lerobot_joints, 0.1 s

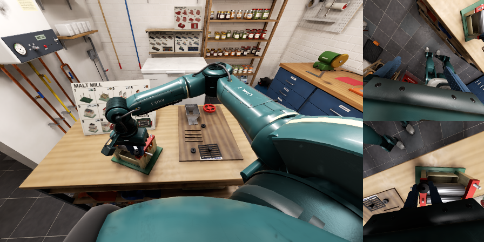R joints 90 21 -99 101 -92 81 -64, 422 -37 145, 1 0 -100, 59 80 0, 26. L joints 128 70 -94 128 121 -107 62, 298 271 368, 0 0 -100, 0 -100 0, 110. Torso joints 489. Base. Head -32 43. Camera 100 -44 562, 62 -39 -68, -53 -85 0
{"right_j1.pos": 90.2, "right_j2.pos": 21.3, "right_j3.pos": -99.4, "right_j4.pos": 100.5, "right_j5.pos": -92.0, "right_j6.pos": 80.9, "right_j7.pos": -64.1, "right_grip.pos": 24, "left_j1.pos": 127.8, "left_j2.pos": 70.0, "left_j3.pos": -93.6, "left_j4.pos": 127.6, "left_j5.pos": 120.7, "left_j6.pos": -106.9, "left_j7.pos": 61.9, "left_grip.pos": 100, "t1.pos": 488.9, "forward.pos": 0.0, "left.pos": 0.0, "turn_left.pos": 0.0, "pan.pos": -31.9, "tilt.pos": 42.9}

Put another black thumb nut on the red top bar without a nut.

{"right_j1.pos": 89.7, "right_j2.pos": 21.2, "right_j3.pos": -99.8, "right_j4.pos": 100.4, "right_j5.pos": -92.5, "right_j6.pos": 80.5, "right_j7.pos": -64.1, "right_grip.pos": 0, "left_j1.pos": 127.9, "left_j2.pos": 70.0, "left_j3.pos": -93.6, "left_j4.pos": 127.7, "left_j5.pos": 120.7, "left_j6.pos": -106.9, "left_j7.pos": 61.9, "left_grip.pos": 100, "t1.pos": 488.9, "forward.pos": -0.1, "left.pos": 0.0, "turn_left.pos": 0.0, "pan.pos": -31.7, "tilt.pos": 42.9}
